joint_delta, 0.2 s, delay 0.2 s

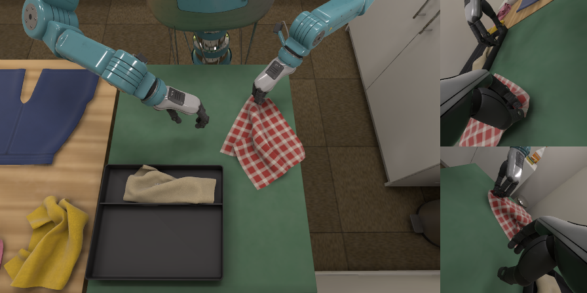R joints 44 35 -49 105 67 -68 -32, 446 -95 81, 4 0 -100, 19 98 1, 38, tips 15 21 124, 21 73 126, 4 74 125. L joints 19 45 -45 126 36 -60 4, 358 127 33, 0 0 -100, -61 79 0, 0, tips 16 -42 123, 20 -56 126, 4 -53 124. Torso joints 289. Base. Camera 782 -47 699, -38 4 -93, 10 100 1

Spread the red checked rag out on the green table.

R610344438252623429177501t500500500i500500500m500500500 L500501500500501501499500t501484493i500514494m500503499
